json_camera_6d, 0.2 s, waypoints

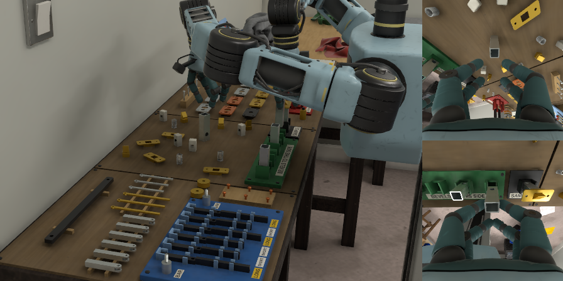R 188 -95 1490, 8 94 34, 26 -35 90, 16, tips 19 -17 131, 19 16 131, -19 6 127, -19 -6 127. L -1 -108 1530, 16 85 49, -66 -28 70, 29, tips 19 22 131, 19 -23 131, -19 -22 131, -19 22 131. Base. Camera 573, 2 -93 -37
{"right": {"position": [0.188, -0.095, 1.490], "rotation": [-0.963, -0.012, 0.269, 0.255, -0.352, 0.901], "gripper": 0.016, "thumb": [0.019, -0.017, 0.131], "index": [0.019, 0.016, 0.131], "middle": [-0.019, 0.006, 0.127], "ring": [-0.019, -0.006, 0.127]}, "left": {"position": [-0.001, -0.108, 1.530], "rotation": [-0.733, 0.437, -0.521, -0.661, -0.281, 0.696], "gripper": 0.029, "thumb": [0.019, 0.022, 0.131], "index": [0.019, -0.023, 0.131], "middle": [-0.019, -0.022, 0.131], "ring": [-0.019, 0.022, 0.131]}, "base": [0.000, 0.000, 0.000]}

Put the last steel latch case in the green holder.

{"right": {"position": [0.188, -0.095, 1.490], "rotation": [-0.963, -0.012, 0.269, 0.256, -0.352, 0.901], "gripper": 0.001, "thumb": [0.019, -0.005, 0.127], "index": [0.019, -0.003, 0.123], "middle": [-0.019, -0.002, 0.123], "ring": [-0.019, 0.001, 0.124]}, "left": {"position": [-0.003, -0.104, 1.535], "rotation": [-0.725, 0.436, -0.533, -0.673, -0.283, 0.683], "gripper": 0.029, "thumb": [0.019, 0.023, 0.131], "index": [0.019, -0.023, 0.131], "middle": [-0.019, -0.022, 0.131], "ring": [-0.019, 0.021, 0.130]}, "base": [0.000, 0.000, 0.000]}
